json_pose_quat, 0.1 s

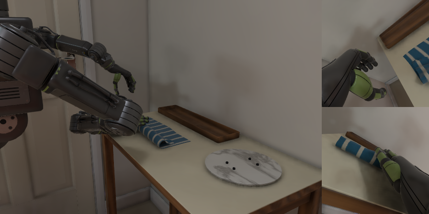R 421 91 -27, 57 11 -81, 82 -9 56, 30, tips 55 104 74, 27 143 97, 4 154 102, -18 145 97, -40 126 81. L 491 296 116, 6 0 -100, -100 0 -6, 58, tips 15 -10 125, 21 -83 125, 4 -83 125, -13 -83 122, -28 -86 109. Base. Camera 44 -886 396, 46 84 -28, 88 -48 0
{"right": {"position": [0.421, 0.091, -0.027], "rotation": [0.161, 0.692, 0.655, 0.258], "gripper": 0.030, "thumb": [0.055, 0.104, 0.074], "index": [0.027, 0.143, 0.097], "middle": [0.004, 0.154, 0.102], "ring": [-0.018, 0.145, 0.097], "little": [-0.040, 0.126, 0.081]}, "left": {"position": [0.491, 0.296, 0.116], "rotation": [0.019, -0.708, 0.705, -0.021], "gripper": 0.058, "thumb": [0.015, -0.010, 0.125], "index": [0.021, -0.083, 0.125], "middle": [0.004, -0.083, 0.125], "ring": [-0.013, -0.083, 0.122], "little": [-0.028, -0.086, 0.109]}, "base": [0.000, 0.000, 0.000]}

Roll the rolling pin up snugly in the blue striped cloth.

{"right": {"position": [0.421, 0.090, -0.031], "rotation": [0.151, 0.695, 0.654, 0.257], "little": [-0.041, 0.118, 0.090]}, "left": {"thumb": [0.015, -0.011, 0.125], "little": [-0.028, -0.085, 0.109]}}
